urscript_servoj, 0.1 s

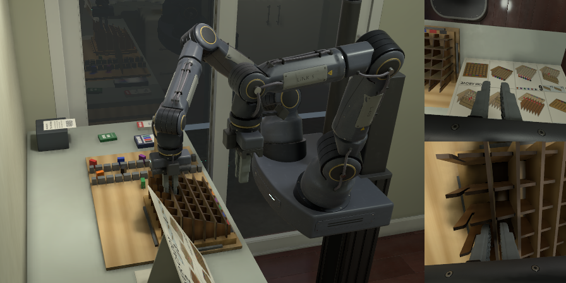R joints -10 56 30 85 -47 65 -31, 482 19 117, 0 0 -100, -100 1 0, 13. L joints -16 3 -21 91 -19 85 -4, 389 332 345, 0 0 -100, 1 100 0, 14. Torso joints 588. Base. Camera 780 1313 987, -27 -84 -47, -96 29 4
servoj([-0.1692, 0.9697, 0.5163, 1.4876, -0.8180, 1.1300, -0.5399]) # right
rq_move(225) # right
servoj([-0.2758, 0.0517, -0.3613, 1.5886, -0.3347, 1.4791, -0.0640]) # left
rq_move(223) # left
set_torso([0.588])
set_base([0.000, 0.000, 0.0000])

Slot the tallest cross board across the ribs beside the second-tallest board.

servoj([-0.1757, 0.9264, 0.5349, 1.4749, -0.7890, 1.1776, -0.5573]) # right
